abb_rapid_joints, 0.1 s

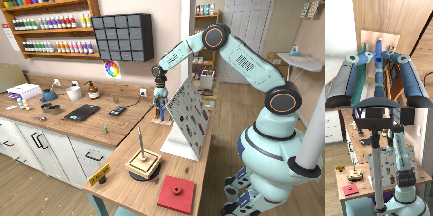R joints 9 41 81 1 53 14, 578 -92 110, 0 0 -100, 92 -40 0, 14, tips 0 -16 146, 12 8 146, -12 8 146. Torso joints 315. Base. Camera 239 721 603, 33 -81 -49, -93 -35 -5
MoveAbsJ [9.1,41.1,81.0,1.1,53.3,13.8], vmax, fine, tool0;
g_MoveTo 14.0;
Set_thumb [0.0,-15.8,146.3];
Set_index [12.5,7.8,146.2];
Set_middle [-12.3,7.8,146.4];
Set_torso [315.0];
Set_base [0.0,0.0,0.0];

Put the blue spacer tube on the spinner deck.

MoveAbsJ [9.1,40.8,81.0,1.1,53.6,13.8], vmax, fine, tool0;
g_MoveTo 0.4;
Set_thumb [0.0,0.3,137.9];
Set_index [-7.2,-4.1,133.4];
Set_middle [6.9,-4.1,133.6];
